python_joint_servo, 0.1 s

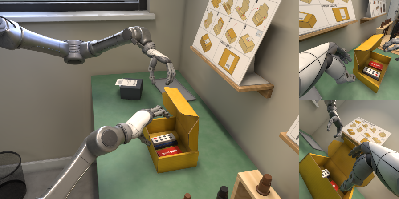R joints 17 32 -38 114 -7 -30 36, 650 -93 954, 64 29 -71, 57 44 69, 99, tips 9 -6 133, 25 107 135, 6 110 135, -11 111 131. L joints 47 39 -25 92 74 -66 17, 735 143 1020, -13 -47 -87, -87 48 -13, 44, tips 14 -21 134, 25 -81 136, 7 -81 135, -11 -81 131. Torso joints 752. Base. Camera 456 -781 1495, 21 84 -51, 97 -23 3
right.servo_j([0.304, 0.563, -0.666, 1.986, -0.117, -0.520, 0.628])
right.gripper.move(0.099)
right.move_thumb(0.009, -0.006, 0.133)
right.move_index(0.025, 0.107, 0.135)
right.move_middle(0.006, 0.110, 0.135)
right.move_ring(-0.011, 0.111, 0.131)
left.servo_j([0.824, 0.674, -0.440, 1.599, 1.296, -1.157, 0.298])
left.gripper.move(0.044)
left.move_thumb(0.014, -0.021, 0.134)
left.move_index(0.025, -0.081, 0.136)
left.move_middle(0.007, -0.081, 0.135)
left.move_ring(-0.011, -0.081, 0.131)
torso.move(0.752)
base.move(0.000, 0.000, 0.000)

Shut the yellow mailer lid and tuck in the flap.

right.servo_j([0.401, 0.697, -0.695, 1.997, 0.088, -0.554, 0.673])
right.gripper.move(0.081)
right.move_thumb(0.011, 0.004, 0.133)
right.move_index(0.025, 0.097, 0.135)
right.move_middle(0.006, 0.100, 0.135)
right.move_ring(-0.011, 0.101, 0.131)
left.servo_j([0.840, 0.657, -0.449, 1.560, 1.294, -1.149, 0.280])
